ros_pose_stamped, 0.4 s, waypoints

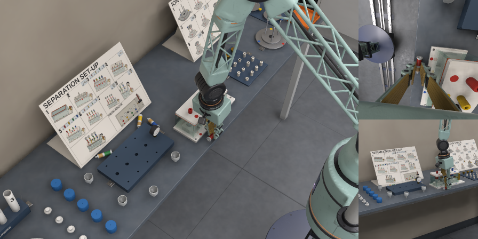R 571 89 27, 0 -19 -98, 100 -3 0, 15. Camera 30 1064 1492, 37 -50 -78, -80 -60 1
pose: {position: {x: 0.5714, y: 0.0892, z: 0.0272}, orientation: {x: 0.716, y: 0.692, z: -0.066, w: 0.066}}
gripper: {position: 0.0146}

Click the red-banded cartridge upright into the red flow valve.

pose: {position: {x: 0.5742, y: 0.0906, z: 0.1561}, orientation: {x: 0.702, y: 0.711, z: 0.010, w: -0.033}}
gripper: {position: 0.0000}
